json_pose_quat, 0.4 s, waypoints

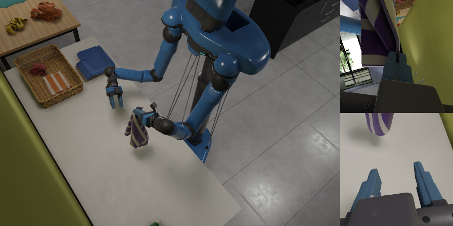R 501 -194 1041, 29 79 -54, 88 0 47, 52. L 508 51 1284, 17 -91 -37, 91 0 42, 3. Base. Camera 962 768 2554, -39 -40 -83, -79 60 8
{"right": {"position": [0.501, -0.194, 1.041], "rotation": [0.147, -0.544, -0.690, -0.455], "gripper": 0.052}, "left": {"position": [0.508, 0.051, 1.284], "rotation": [0.503, 0.664, 0.496, -0.246], "gripper": 0.003}, "base": [0.000, 0.000, 0.000]}

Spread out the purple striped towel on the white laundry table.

{"right": {"position": [0.501, -0.194, 1.042]}, "left": {"position": [0.507, 0.051, 1.284], "rotation": [0.504, 0.663, 0.496, -0.246], "gripper": 0.001}}
